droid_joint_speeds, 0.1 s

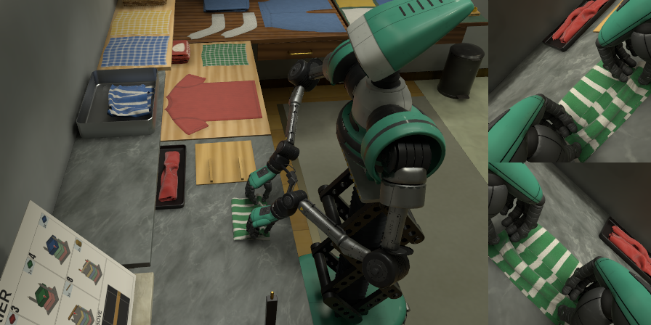R joints 39 53 -88 121 2 -61 81, 350 -106 27, -1 4 -100, 99 16 -1, 14, tips 15 32 124, 21 62 125, 4 62 126, -12 62 122, -28 62 109. L joints 7 32 -52 116 0 -64 46, 358 38 32, -2 -4 -100, -96 28 1, 15, tips 15 -32 124, 21 -62 125, 4 -62 125, -13 -62 121, -28 -63 109. Torso joints 352. Base. Camera 489 1017 1210, -6 -75 -66, -100 8 0

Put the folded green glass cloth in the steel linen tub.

[-0.02, 0.01, 0.00, 0.06, -0.02, -0.05, 0.01, 0.77, 0.000, 0.000, 0.000, 0.000, 0.000, 0.000, 0.000, 0.000, 0.000, 0.000, 0.010, 0.000, -0.001, 0.013, 0.000, -0.02, 0.02, 0.00, 0.05, -0.01, -0.02, 0.01, 0.77, -0.001, 0.025, -0.002, 0.000, -0.023, -0.001, -0.001, -0.026, -0.001, 0.000, -0.014, 0.000, 0.000, -0.014, 0.000, 0.000, 0.000, 0.000, 0.00]
